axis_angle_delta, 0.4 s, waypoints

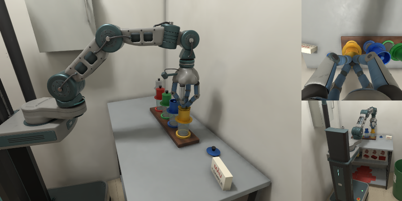R 701 -124 193, 0 0 -100, 59 81 0, 11, tips 0 -13 157, 15 0 156, 0 17 157, -15 0 157. Camera 453 -749 486, 14 91 -39, 99 -17 -3

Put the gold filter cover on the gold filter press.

position: 0.0 0.0 -0.6; gripper: 0.0; thumb: 0.0 0.9 -0.5; index: -1.3 0.1 -0.7; middle: 0.0 -1.5 -0.8; ring: 1.4 0.1 -0.7
